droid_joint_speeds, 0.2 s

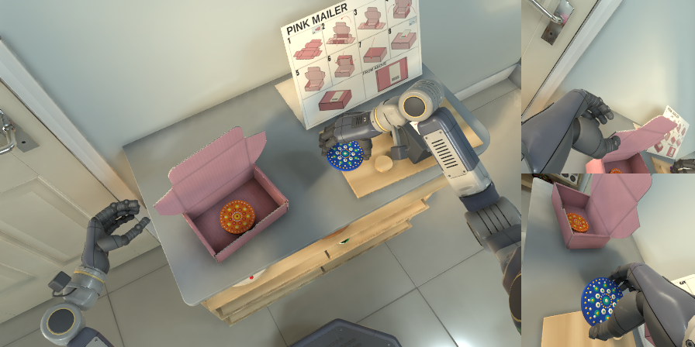R joints 43 46 -44 88 58 -90 -36, 529 -212 102, 0 0 -100, 62 78 -1, 83, tips 16 -1 125, 21 97 125, 3 97 125, -12 92 122, -27 93 108. L joints 55 37 -32 72 95 -69 11, 583 278 182, 17 -97 -17, -98 -17 -1, 29, tips 15 -25 125, 21 -69 126, 4 -69 125, -13 -70 121, -28 -72 109. Torso joints 550. Base. Camera 189 149 915, 43 -17 -89, -46 -88 -6

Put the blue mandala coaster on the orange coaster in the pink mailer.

[-0.72, 0.34, -0.05, -0.52, 0.23, 0.19, -0.19, 0.28, 0.000, 0.000, 0.000, 0.000, 0.000, 0.000, 0.000, 0.000, 0.000, 0.000, 0.000, 0.000, 0.000, 0.000, 0.000, 0.00, 0.00, 0.00, 0.00, 0.00, 0.00, 0.00, 0.70, 0.000, 0.000, 0.000, 0.000, 0.000, 0.000, 0.000, 0.000, 0.000, 0.000, 0.000, 0.000, 0.000, 0.000, 0.000, 0.001, 0.000, 0.000, 0.00]
